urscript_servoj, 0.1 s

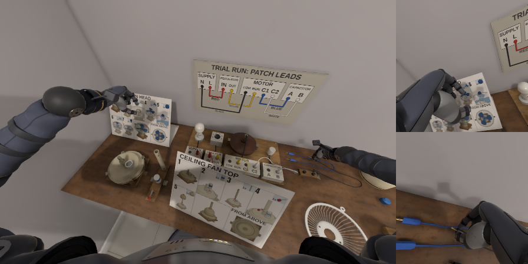R joints 57 70 -100 57 66 -18 57, 502 -662 40, 2 3 -100, 78 -62 0, 0, tips 15 38 124, 16 59 126, 6 44 68, -10 41 61, -22 40 55. L joints 40 65 -29 126 50 -65 53, 540 250 374, 30 -25 -92, -95 0 -31, 14, tips 15 -26 124, 15 -67 125, 6 -44 74, -10 -40 66, -22 -39 60. Torso joints 805. Base. Head 0 50. Camera 128 0 712, 64 0 -77, 0 -100 0
servoj([1.0017, 1.2136, -1.7461, 0.9984, 1.1433, -0.3194, 0.9884]) # right
rq_move(255) # right
set_thumb([0.015, 0.038, 0.124]) # right
set_index([0.016, 0.059, 0.126]) # right
set_middle([0.006, 0.044, 0.068]) # right
set_ring([-0.010, 0.041, 0.061]) # right
set_little([-0.022, 0.040, 0.055]) # right
servoj([0.7058, 1.1358, -0.5106, 2.2037, 0.8730, -1.1264, 0.9233]) # left
rq_move(218) # left
set_thumb([0.015, -0.026, 0.124]) # left
set_index([0.015, -0.067, 0.125]) # left
set_middle([0.006, -0.044, 0.074]) # left
set_ring([-0.010, -0.040, 0.066]) # left
set_little([-0.022, -0.039, 0.060]) # left
set_torso([0.805])
set_base([0.000, 0.000, 0.0000])
set_head([0.0013, 0.8710])

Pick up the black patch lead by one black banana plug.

servoj([0.9933, 1.2074, -1.7461, 0.9887, 1.1448, -0.3111, 0.9897]) # right
set_thumb([0.015, 0.045, 0.122]) # right
set_index([0.017, 0.051, 0.123]) # right
set_little([-0.021, 0.040, 0.055]) # right
rq_move(219) # left
set_thumb([0.015, -0.027, 0.124]) # left
set_middle([0.006, -0.044, 0.075]) # left
set_ring([-0.010, -0.040, 0.065]) # left
set_little([-0.021, -0.039, 0.060]) # left
set_base([0.000, 0.000, 0.0005])
set_head([0.0009, 0.8697])
